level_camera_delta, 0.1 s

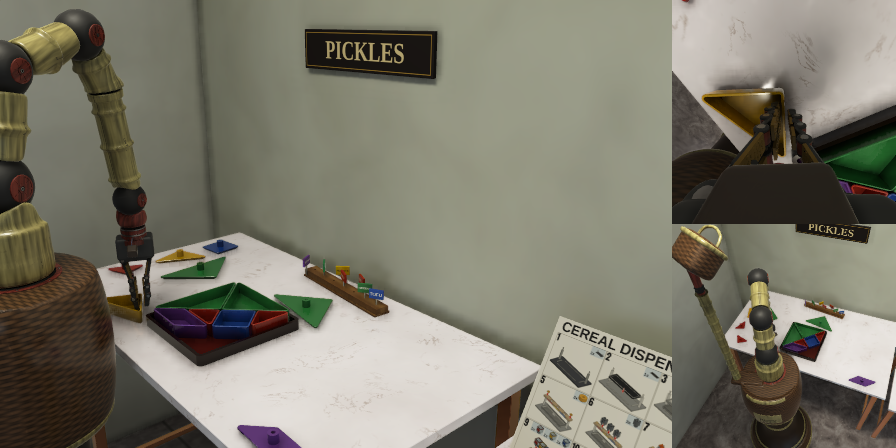R -528 720 1589, 0 100 0, 96 0 26, 12. Base. Camera 757, 0 31 95, 100 1 0

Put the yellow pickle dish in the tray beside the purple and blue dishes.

R500501499501500500488 B500500500
